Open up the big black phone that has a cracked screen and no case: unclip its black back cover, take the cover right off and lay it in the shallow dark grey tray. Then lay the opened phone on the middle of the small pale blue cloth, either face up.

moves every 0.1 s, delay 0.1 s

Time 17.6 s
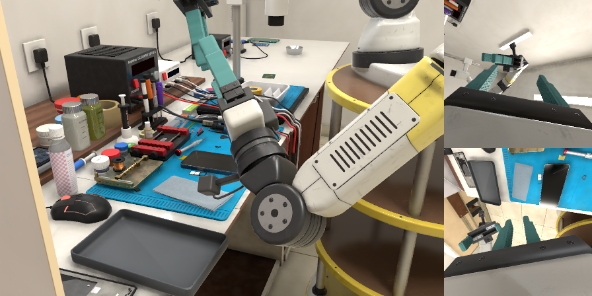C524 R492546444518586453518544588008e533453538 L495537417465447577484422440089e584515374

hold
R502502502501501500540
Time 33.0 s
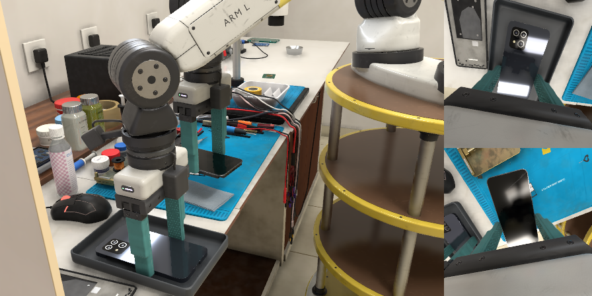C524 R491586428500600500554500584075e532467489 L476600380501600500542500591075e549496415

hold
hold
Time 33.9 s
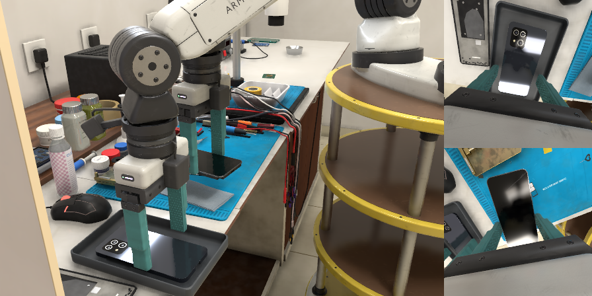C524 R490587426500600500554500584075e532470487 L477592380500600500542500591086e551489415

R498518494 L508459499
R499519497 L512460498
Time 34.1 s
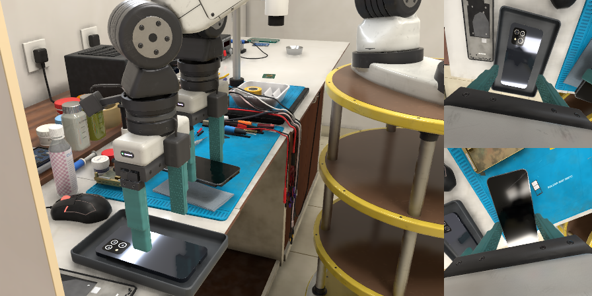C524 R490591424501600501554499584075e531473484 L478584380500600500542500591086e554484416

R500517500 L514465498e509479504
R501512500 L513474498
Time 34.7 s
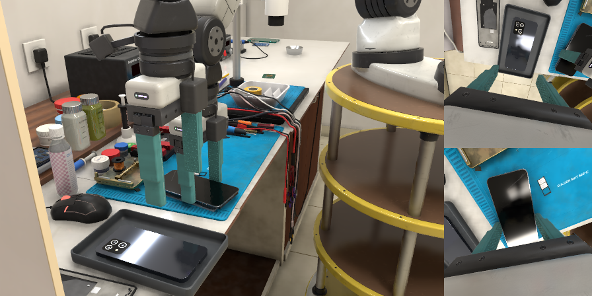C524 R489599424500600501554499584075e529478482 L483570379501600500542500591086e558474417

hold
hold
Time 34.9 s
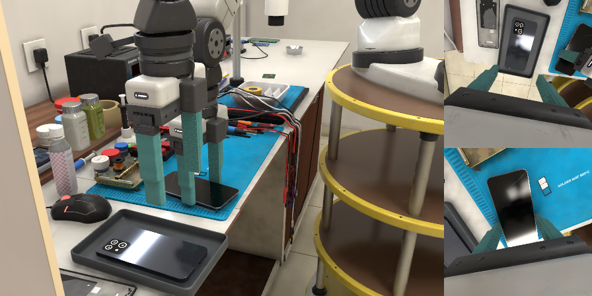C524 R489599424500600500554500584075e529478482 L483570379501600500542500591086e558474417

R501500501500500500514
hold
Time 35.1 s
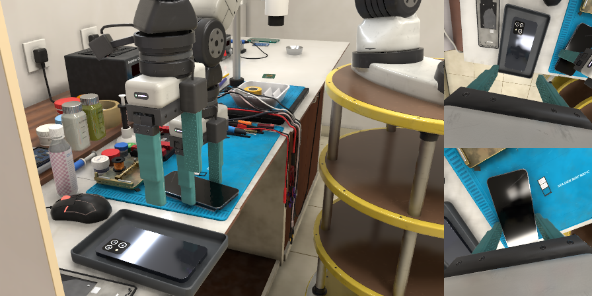C524 R489599424500600500554500584075e529478482 L483570379501600500542500591086e558475417

hold
hold
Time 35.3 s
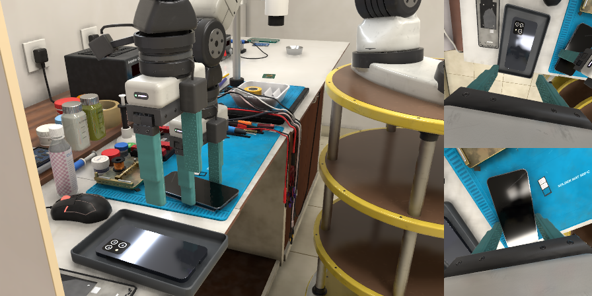C524 R489599424500600500554500584075e529478482 L483570379501600500542500591086e558475417

hold
hold
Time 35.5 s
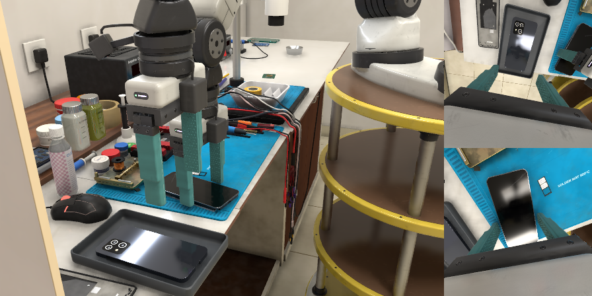C524 R489599424500600500554500584089e529478482 L483570379501600500542500591086e558475417

R501494501
R501486501e498497505
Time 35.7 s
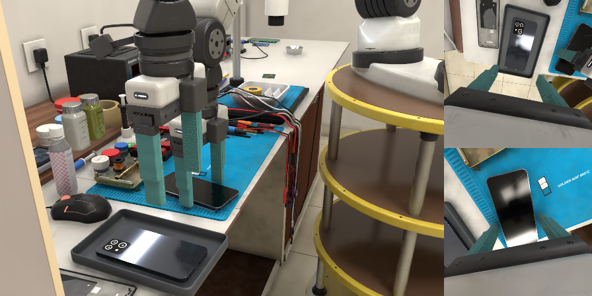C524 R489599424500600501554499584089e530477482 L483570379501600500542500591086e558475417

R503474502
R504460504
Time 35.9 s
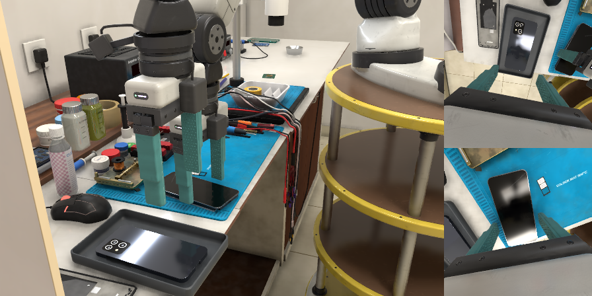C524 R489595424500600500554500584089e530474484 L483570379501600500542500591086e558475417

R508450505
R513449508
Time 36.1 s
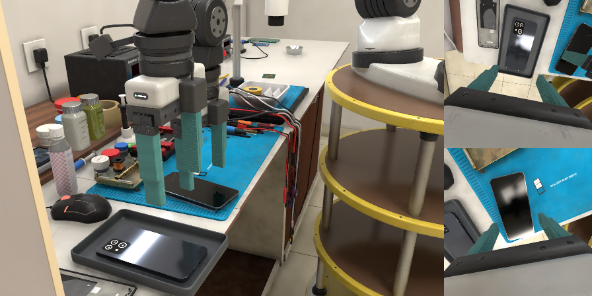C524 R490585425500600500554500584089e533467487 L483570379501600500542500591086e558475417

R514458508
R511471507
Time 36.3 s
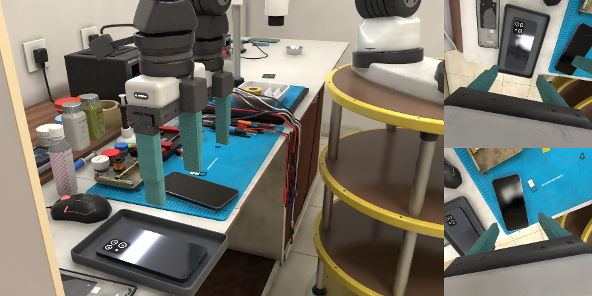C524 R493575426500600500554500584089e537461491 L483570379501600500542500591086e558475417

R507485505 L501499500
R504494502
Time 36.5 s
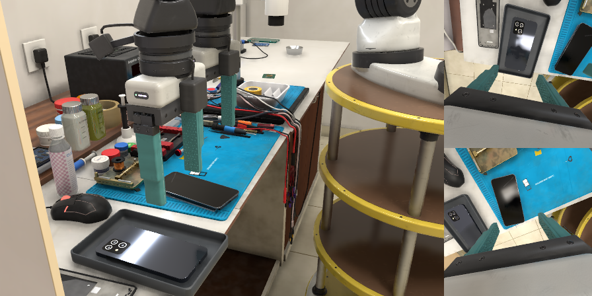C524 R495570427500600500554500584089e539458492 L483570379501600500542500591086e558475417

hold
hold
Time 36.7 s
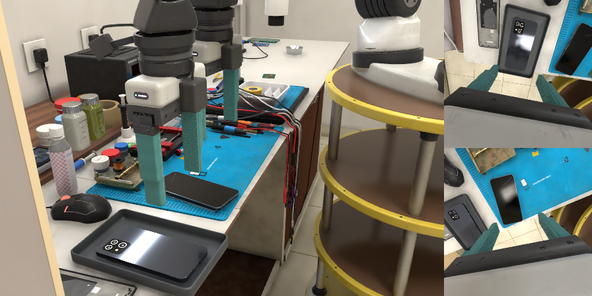C524 R496569427500600500554500584089e539458492 L483570378501600500542500591086e558475417

hold
hold
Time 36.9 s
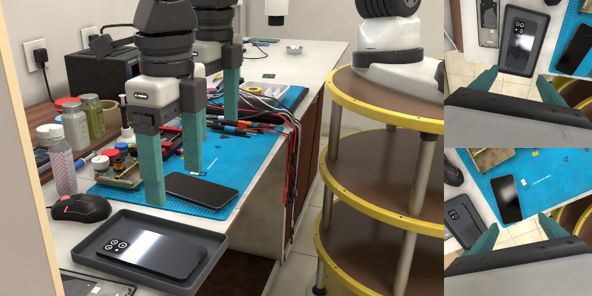C524 R496569427500600501554500584089e539458492 L483570378501600500542500591086e558475417

hold
hold
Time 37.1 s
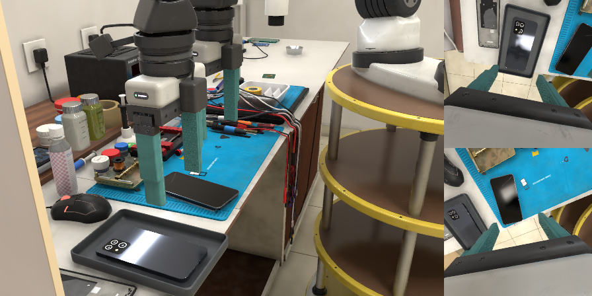C524 R496569427500600501554499584089e539458492 L483570378501600500542500591086e558475417

hold
hold
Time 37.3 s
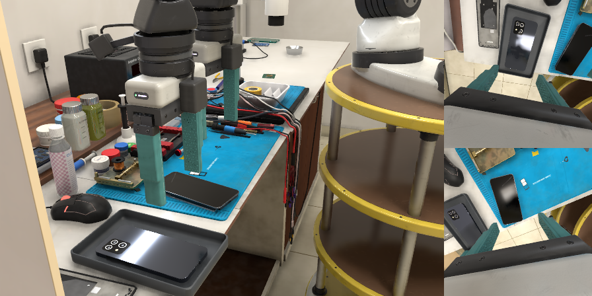C524 R496569427500600501554499584089e539458492 L483570378501600500542500591086e558475417

hold
hold
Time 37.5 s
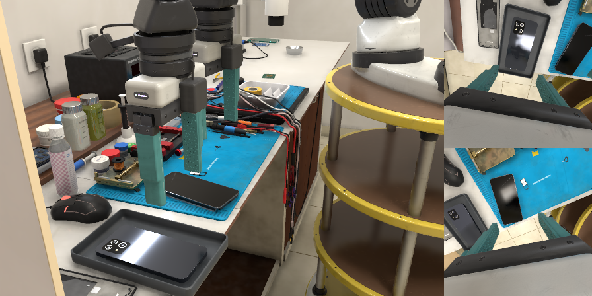C524 R496569427500600501554499584089e539458492 L483570378501600500542500591086e558475417

done
